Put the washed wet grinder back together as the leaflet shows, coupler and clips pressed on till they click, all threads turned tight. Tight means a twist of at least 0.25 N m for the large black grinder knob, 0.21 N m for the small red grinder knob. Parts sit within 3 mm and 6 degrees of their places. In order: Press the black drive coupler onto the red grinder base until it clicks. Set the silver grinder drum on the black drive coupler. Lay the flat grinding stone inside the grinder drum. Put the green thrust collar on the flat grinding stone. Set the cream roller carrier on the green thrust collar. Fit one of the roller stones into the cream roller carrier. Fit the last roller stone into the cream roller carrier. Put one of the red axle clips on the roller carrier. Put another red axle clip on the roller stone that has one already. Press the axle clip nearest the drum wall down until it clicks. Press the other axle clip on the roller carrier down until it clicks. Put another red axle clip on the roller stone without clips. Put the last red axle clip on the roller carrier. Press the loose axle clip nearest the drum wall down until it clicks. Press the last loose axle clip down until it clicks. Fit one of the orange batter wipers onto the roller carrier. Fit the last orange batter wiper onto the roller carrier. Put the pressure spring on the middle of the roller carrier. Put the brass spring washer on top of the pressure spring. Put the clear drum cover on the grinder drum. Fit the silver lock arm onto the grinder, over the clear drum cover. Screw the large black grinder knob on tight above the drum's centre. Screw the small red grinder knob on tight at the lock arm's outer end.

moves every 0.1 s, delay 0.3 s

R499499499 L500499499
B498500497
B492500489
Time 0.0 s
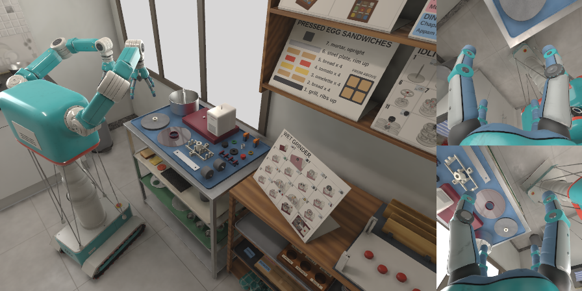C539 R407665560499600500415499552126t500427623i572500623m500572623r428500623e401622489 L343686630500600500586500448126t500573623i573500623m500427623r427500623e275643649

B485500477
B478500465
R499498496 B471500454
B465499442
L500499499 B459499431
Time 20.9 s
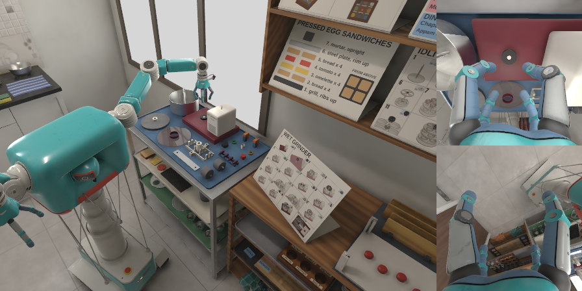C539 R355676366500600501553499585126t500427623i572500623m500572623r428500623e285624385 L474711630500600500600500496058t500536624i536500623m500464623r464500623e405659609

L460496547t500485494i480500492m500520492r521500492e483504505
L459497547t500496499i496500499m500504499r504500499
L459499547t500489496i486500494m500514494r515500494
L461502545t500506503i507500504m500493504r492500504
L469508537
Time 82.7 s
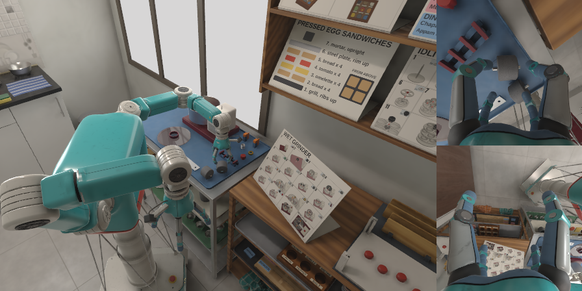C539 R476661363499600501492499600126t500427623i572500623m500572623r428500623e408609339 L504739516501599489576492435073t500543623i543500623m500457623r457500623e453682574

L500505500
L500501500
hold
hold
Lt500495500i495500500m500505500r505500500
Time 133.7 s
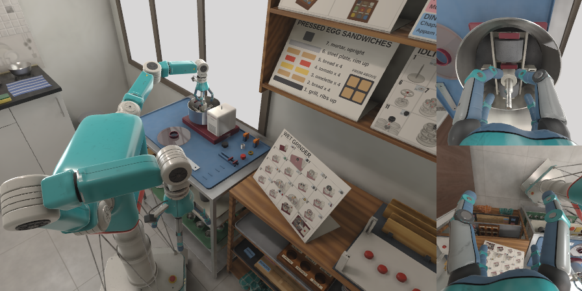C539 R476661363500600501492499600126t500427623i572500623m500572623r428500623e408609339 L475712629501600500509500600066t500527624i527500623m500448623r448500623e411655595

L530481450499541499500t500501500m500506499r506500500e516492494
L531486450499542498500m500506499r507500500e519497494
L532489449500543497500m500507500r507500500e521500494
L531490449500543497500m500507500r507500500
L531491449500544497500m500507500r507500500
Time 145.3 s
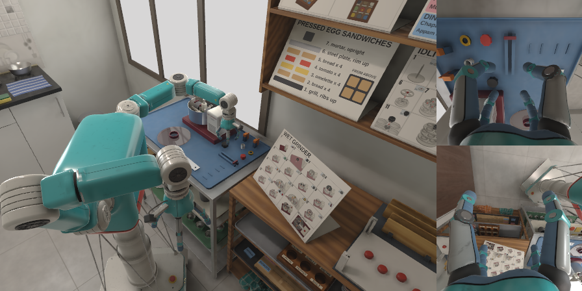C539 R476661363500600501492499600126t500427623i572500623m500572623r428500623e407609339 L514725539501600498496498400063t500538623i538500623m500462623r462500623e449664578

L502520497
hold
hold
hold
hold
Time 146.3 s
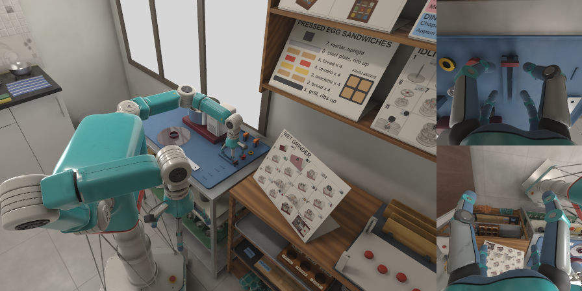C539 R476661363499600501492499600126t500427623i572500623m500572623r428500623e408609339 L518748533500600500495500400063t500538623i538500623m500462623r462500623e458678569

hold
hold
hold
Lt500493500i493500500m500495500r495500500
hold
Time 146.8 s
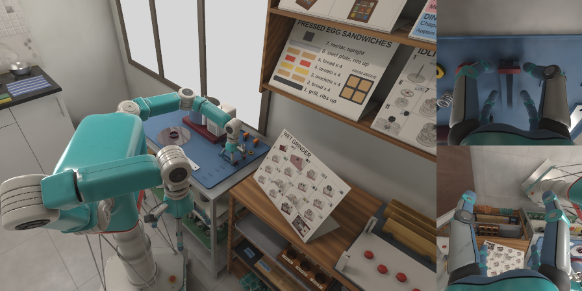C539 R476661363499600501492499600126t500427623i572500623m500572623r428500623e408609339 L518752533500600500495500400063t500538623i538500623m500462623r462500623e458680569

hold
hold
Li498500500
Lt500498500i497500500
Lt500497500
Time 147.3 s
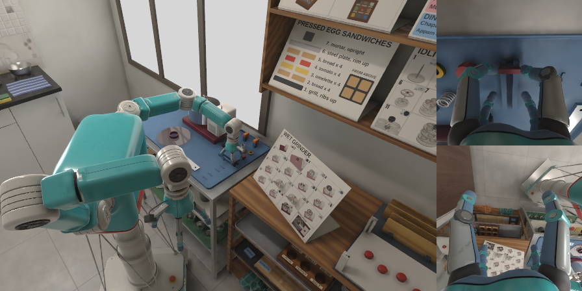C539 R476661363499600501492499600126t500427623i572500623m500572623r428500623e408609339 L518752533500600500495500400061t500532623i532500623m500458623r458500623e458680569

Li496500500
Lt500497499
hold
hold
L500489500
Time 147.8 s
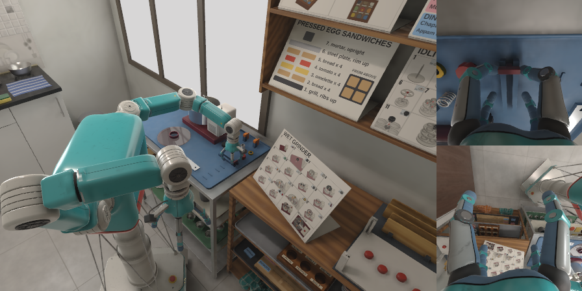C539 R476661363499600501492499600126t500427623i572500623m500572623r428500623e408609339 L518752533500600500495500400060t500531623i531500624m500458623r457500623e458680569

L500477501
L499462504
L498451508e496473507
L499444516
L499443523
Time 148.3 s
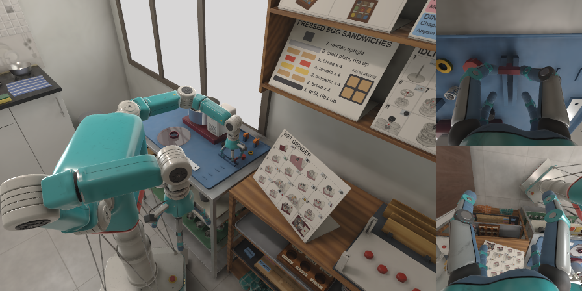C539 R476661363499600501492499600126t500427623i572500623m500572623r428500623e408609339 L518746534500600500494500400060t500531623i532500624m500458623r457500623e457678569

L498444530
L497447535
L495451540
L492456544
L486464549
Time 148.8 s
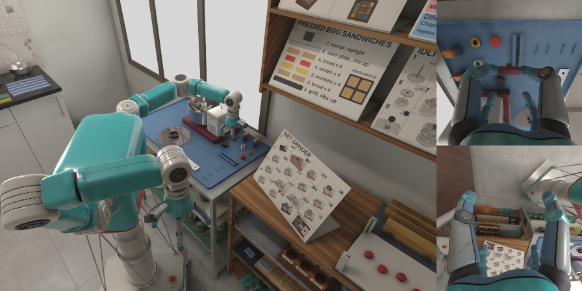C539 R476661363499600501492499600126t500427623i572500623m500572623r428500623e408608339 L518717546501600500495500400060t500531623i532500624m500458623r457500623e452663575

L481473552
L476482554
L472489555
L469496555
L468502554
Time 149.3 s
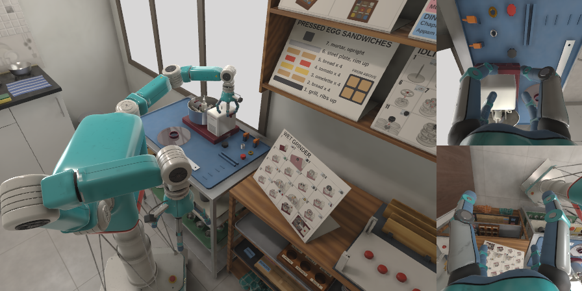C539 R476661363499600501492499600126t500427623i572500623m500572623r428500623e408608339 L511698571500600500495500400060t500531623i532500624m500458623r457500623e441655582

L467505553
L467507552
L467510552
L468515551
L470524547
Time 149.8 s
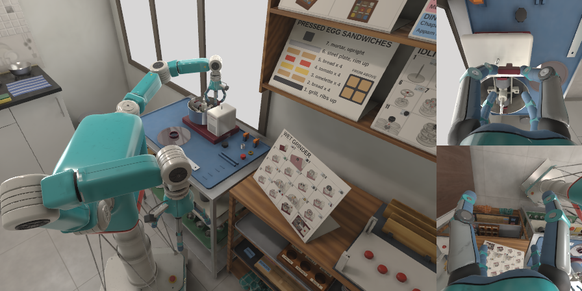C539 R476661363499600501492499600126t500427623i572500623m500572623r428500623e408608339 L492699603500600500495500400060t500531623i532500624m500458623r457500623e421654592

L474531541
L483534528501501500500
L491531515e498503501
L496519505e501502501
L499505501
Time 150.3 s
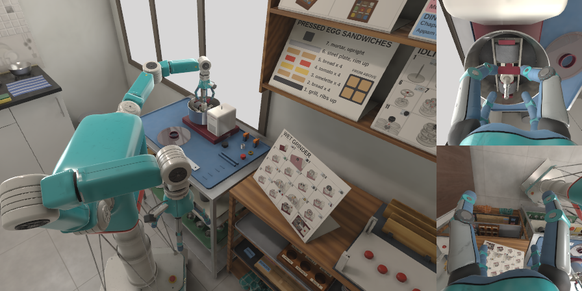C539 R476661363499600501492499600126t500427623i572500623m500572623r428500623e408608339 L478711625500600500495500400060t500531623i532500624m500458623r457500623e412656595

hold
hold
hold
hold
L499500501499499500500
L499502503
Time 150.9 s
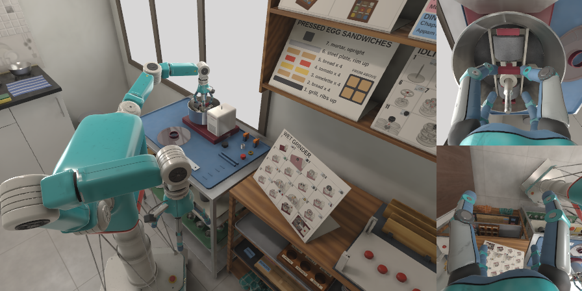C539 R476661363499600501492499600126t500427623i572500623m500572623r428500623e408609339 L477718627500600501494501400060t500531623i532500624m500458623r457500623e412657595

L499506502
L499508500500499500500
L499508500
L499507500
L500507500
L500507500
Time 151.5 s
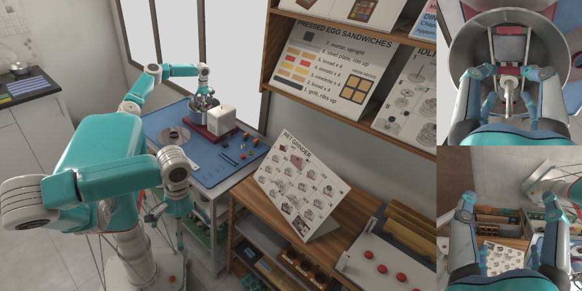C539 R476661363499600501492499600126t500427623i572500623m500572623r428500623e408609339 L476721628500600500495500400060t500531623i532500624m500458623r457500623e412658595

L499504500
hold
hold
Lt500501500i500500499
Lt500501500i500500499
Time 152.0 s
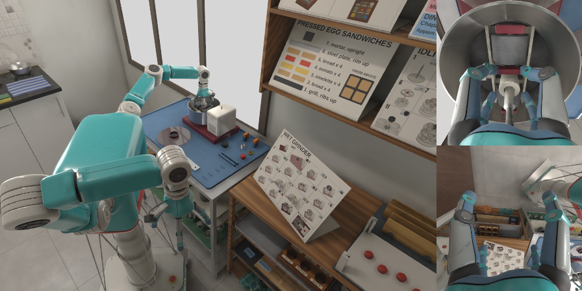C539 R476661363499600501492499600126t500427623i572500623m500572623r428500623e408609339 L476725628500600500495500400060t500531623i531500624m500458623r457500623e413659596

Li501500500m500499500r499500500
Lt500501500i502500500m500497500r497500500
Lt500503500i503500500m500496500r496500500
Lt500504500i504500500m500496500r496500500
Lt500504500i504500500m500499500r499500500
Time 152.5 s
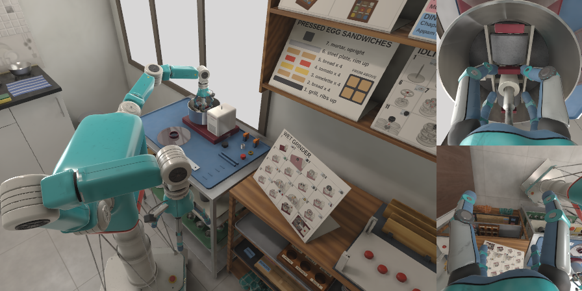C539 R476661363499600501492499600126t500427623i572500623m500572623r428500623e408609339 L476725628500600500495500400062t500532623i533500623m500457623r457500623e413659596

Lt500506500i506500500m500502500r503500500
Lm500505500r505500500
Lt500503500m500505500r505500500
hold
Lr502500500
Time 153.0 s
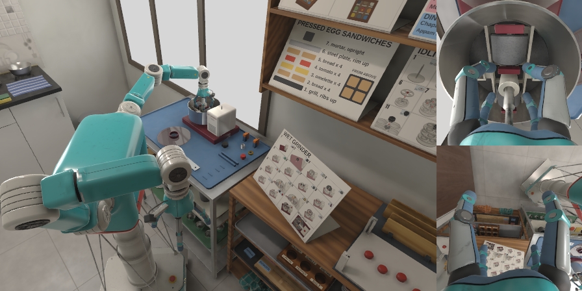C539 R476661363499600501492499600126t500427623i572500623m500572623r428500623e408609339 L476725628500600500495500400070t500539623i539500623m500456623r456500623e413659596

hold
L500498500
L500493500
L500489499
L501488497
L503490495500501500500
L503494496
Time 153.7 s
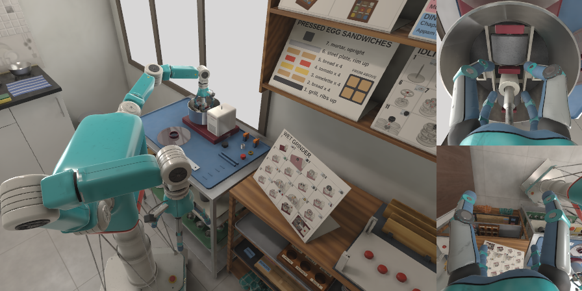C539 R476661363499600501492499600126t500427623i572500623m500572623r428500623e408609339 L476723628500600500495500400068t500540623i540500623m500459623r459500623e412659596

hold
hold
hold
Lt500482500i489500500m500493500r493500500
Li490500501
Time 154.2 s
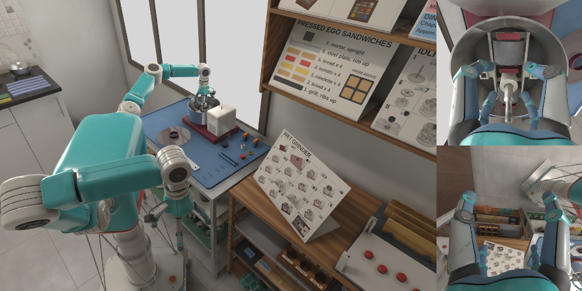C539 R476661363499600501492499600126t500427623i572500623m500572623r428500623e408609339 L478720626500600500495500400068t500540623i540500623m500459623r459500623e413658595

Lt500484500i490500501
Li489500500
Li488500499
Li491500499
hold
hold
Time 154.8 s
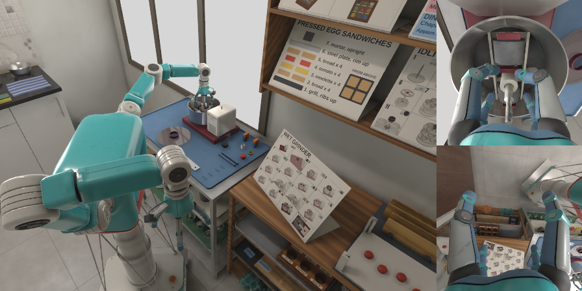C539 R476661363499600501492499600126t500427623i572500623m500572623r428500623e408609339 L478720626500600500495500400055t500521623i529500624m500453623r453500623e413658595

hold
L507499492495500495500
L515500484489500490500
L518500479487500488500
L518502479487500489500
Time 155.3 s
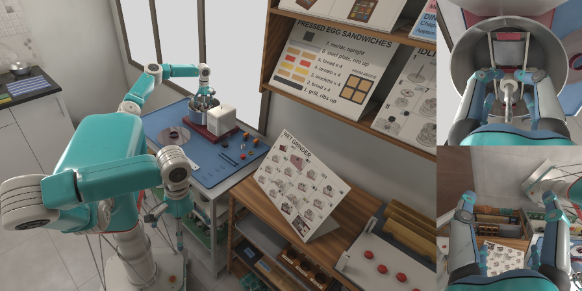C539 R476661363499600501492499600126t500427623i572500623m500572623r428500623e408609339 L478720626501600499495499400055t500520623i520500623m500452623r453500623e413658595

L512505486491500492500
L505508494496500496500
L501505498
hold
hold
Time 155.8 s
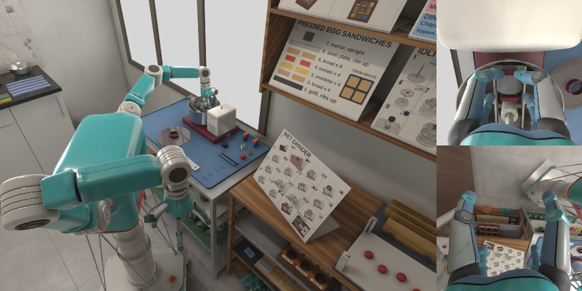C539 R476661363499600501492499600126t500427623i572500623m500572623r428500623e408609339 L487723617518596480493481402055t500520623i520500623m500452623r453500623e413660596

Lt500499499
L499501500
L499503500500501500500
L500506501500503500500t500499500
L500512501
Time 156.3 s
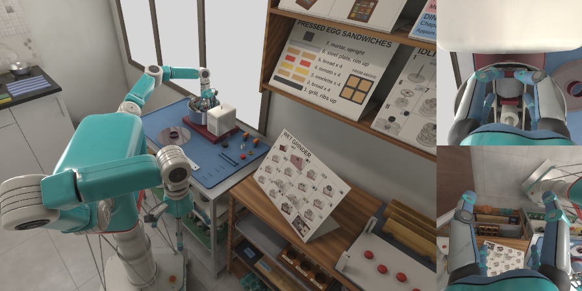C539 R476661363500600501492499600126t500427623i572500623m500572623r428500623e408609339 L487723616519596479493481402054t500520623i520500623m500452623r453500623e413660596

L500517500
L499519500t500500501
Li500500502
Lt500500502
Li499500502
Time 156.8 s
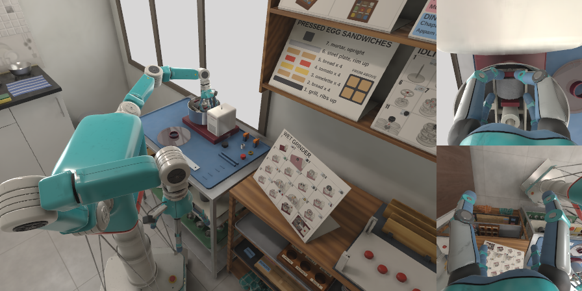C539 R475661363500600501492499600126t500427623i572500623m500572623r428500623e408608339 L487724616521596479490481402054t500520623i520500622m500452623r453500623e413661596

L500516500t500499502i498500502
L500508500500500503500t500499502
L499498501501499503500
L494492506505498505500t500500498i500500499
L488488513509498508500t500501496i501500498
L482489520512499511500t500501497
L480494523514500512500t500501500i501500500
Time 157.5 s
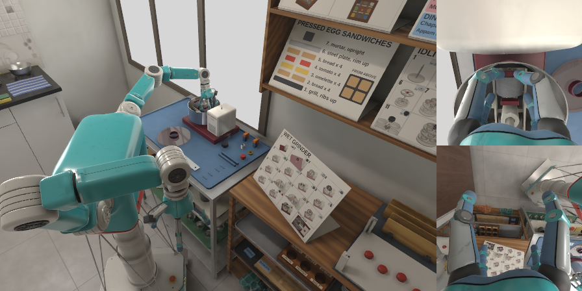C539 R476661364499600501492499600126t500427623i572500623m500572623r428500623e408609339 L486723617518596480492481402054t500520625i519500624m500452623r453500623e412660596

L485502517510500509500
L492508508505500505500
L496509502502498502500
L499507500501497501500
L499512500t500499501i500500501
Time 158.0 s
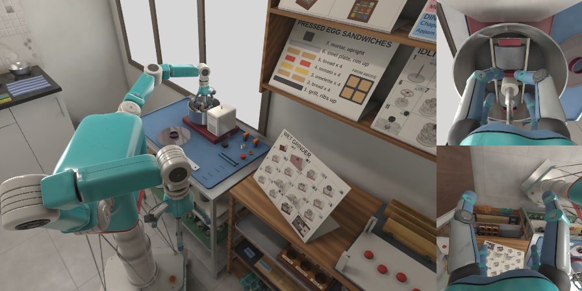C539 R476661363500600501492499600126t500427623i572500623m500572623r428500623e408609339 L478721626502600498495498400055t500520622i520500623m500452623r453500623e412659596

L499517500t500499502
L499517501i500500502
Lt500499503i499500502
L500517502500500502500t500501503
Lt500502503i500500502
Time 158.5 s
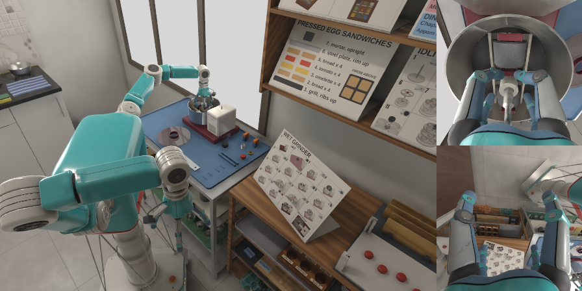C539 R475661363500600501492499600126t500427623i572500623m500572623r428500623e408608339 L477723626501600500498500400054t500519623i520500622m500452623r453500623e413659596

L500516503t500509499i508500500m500505500r504500500
L500506503501501502500t500509499m500512500r512500500
L499493503501502502500m500512500r512500500
L499478501501502501500m500512500r512500500
L500465499501502499500m500512500r512500500
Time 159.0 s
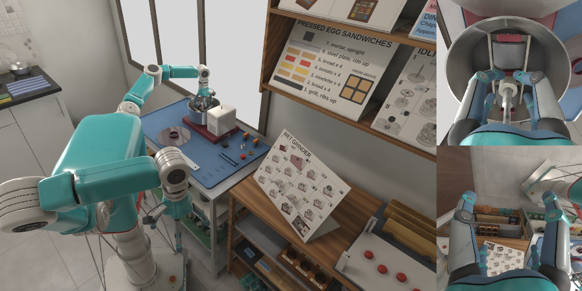C539 R475661363500600501492499600126t500427623i572500623m500572623r428500623e408609339 L477722626502600499498499400052t500518623i519500623m500453623r453500623e413659596

L501455497501501499500t500495499i494500498m500506499r506500499
L505448496502500498500t500484494i478500490m500519493r520500493e501485497
L515446490503500497500t500500501i500500501m500502500r502500500e509485495
L526449481503500497500t500506502i508500503m500500502r500500502
L540465472503500497500
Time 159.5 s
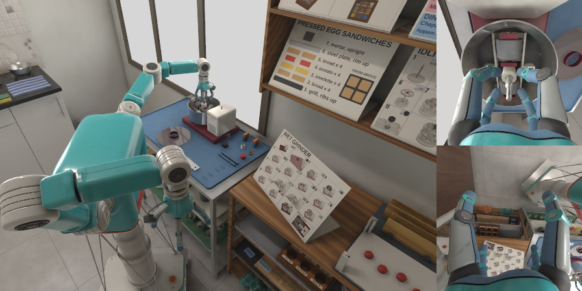C539 R476661363500600501492499600126t500427623i572500623m500572623r428500623e408609339 L478710626501600500495500400042t500526623i525500623m500470623r470500623e412656595

L549484467503499497500r498500501
L552501465503499497500
L552511464503500497500t500501500
L551516464502500497500
L551519465502500497500
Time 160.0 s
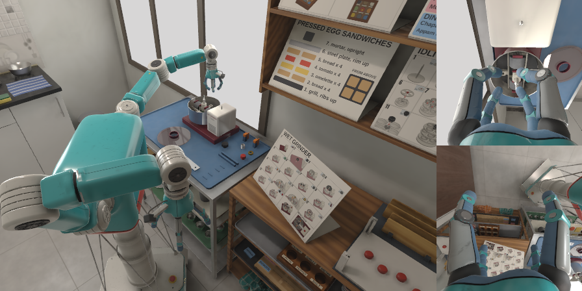C539 R476661363500600501492499600126t500427623i572500623m500572623r428500623e408609339 L495689615506600506496506400039t500526623i525500623m500473623r474500623e424652591

L549524467503500497500
L546531469503500497500
L540540472503499497500
L534547476502500497500
L526553483502500496500
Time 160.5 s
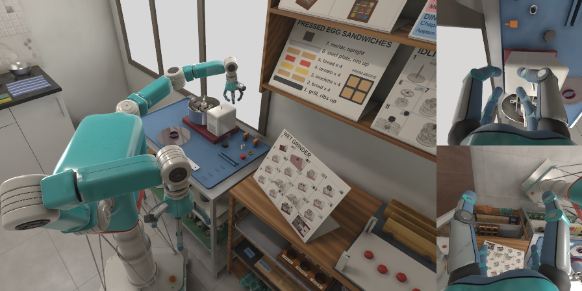C539 R476661363500600501492499600126t500427623i572500623m500572623r428500623e407609339 L525701595511599511496511401040t500527623i526500623m500473623r474500623e451659575

L518557488503500496500
L509551493
L503539496501500498500
L501521499
hold
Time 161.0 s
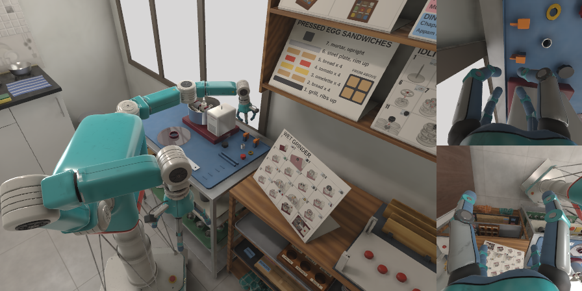C539 R476661363500600501492499600126t500427623i572500623m500572623r428500623e408609339 L540729585516597515497516401040t500527623i526500623m500473623r474500623e460673566

hold
L499498500
L499501500
L498511500501500500500
L497521500
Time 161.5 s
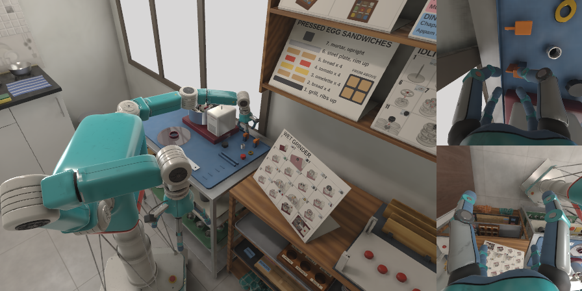C539 R476661363499600501492499600126t500427623i572500623m500572623r428500623e408609339 L541737585518597516498517401040t500527623i526500623m500473623r474500623e461676565

L498522500
L499515500
L499507499
L499501500
hold
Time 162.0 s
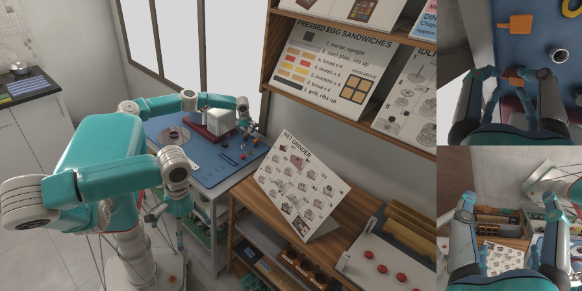C539 R476661364499600501492499600126t500427623i572500623m500572623r428500623e408609339 L541745585518597517497517402040t500527623i526500623m500473623r474500623e461680565

hold
Lt500496500i496500500m500504500r504500500
Lt500495500i495500500m500505500r505500500
Lt500495500i495500500m500505500r505500500
Lt500495500i495500500m500505500r505500500
Lt500495500i495500500m500505500r505500500
Lt500501500i495500500m500506500r505500500
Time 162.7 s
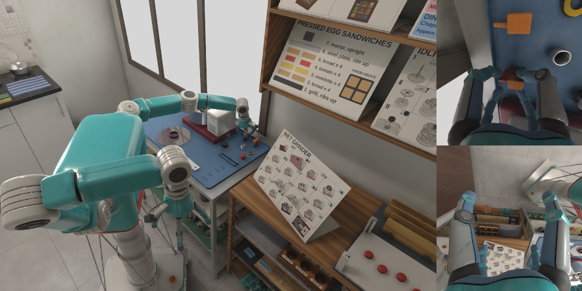C539 R476661363499600501492499600126t500427623i572500623m500572623r428500623e408609339 L540747585518597517497517402034t500524623i524500623m500476623r476500623e461681564

Li494500500m500506500r500500499
Li494500500m500506500
Li494500500m500506500r499500500
Li494500499m500506499
Li494500499m500506499
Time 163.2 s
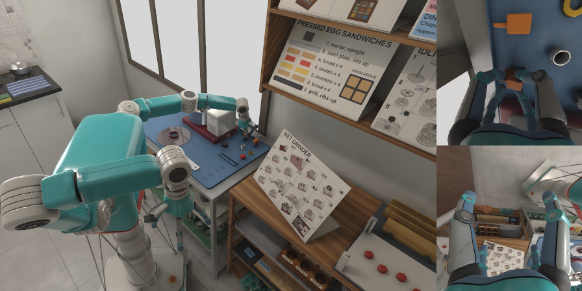C539 R476661363499600501492499600126t500427623i572500623m500572623r428500623e408609339 L540746585518597517498517402025t500522624i517500623m500483624r480500624e461681564

Lt500499500i494500500m500506500
Lt500495498i494500497m500505497r506500497
Lt500489495i486500491m500514491r516500493
Lt500484492i478500484m500522484r523500488
Lt500489495i484500489m500516489r516500492
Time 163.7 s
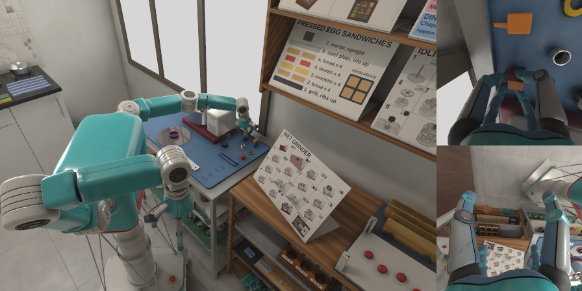C539 R476661363499600501492499600126t500427623i572500623m500572623r428500623e408609339 L541746585518597517498517402019t500522623i510500624m500490624r479500624e461681564

L499497500m500515490r515500493
L499488500i485500491m500515491
L499478500
L499468500
L498460501
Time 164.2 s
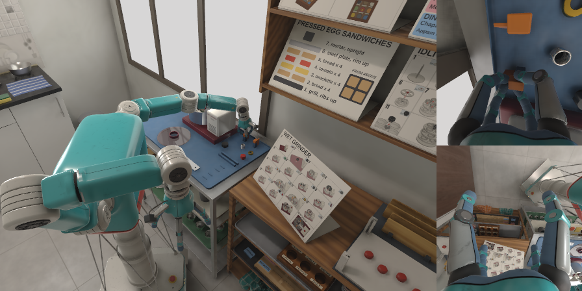C539 R476661363499600501492499600126t500427623i572500623m500572623r428500623e408609339 L540746585518597517497517402014t500519622i509500622m500492622r482500622e461681564

L496448504
L492441507
L487439512
L482442518
L475448526
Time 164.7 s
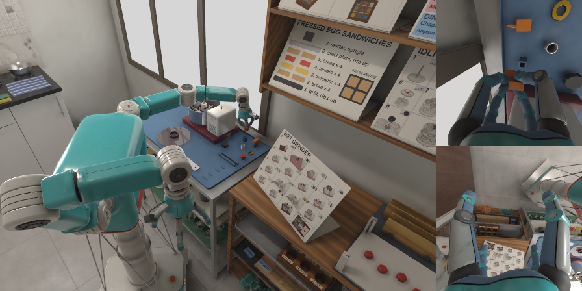C539 R476661363499600501492499600126t500427623i572500623m500572623r428500623e408609339 L540728586518597517498517402014t500519622i509500622m500492622r482500622e459671568

L469455532500501500500
L464465538
L461475542i485499491m501515491r515499492
L458484545i485499491m501514491r515499492
L457489545i485499491m501514491r515499492
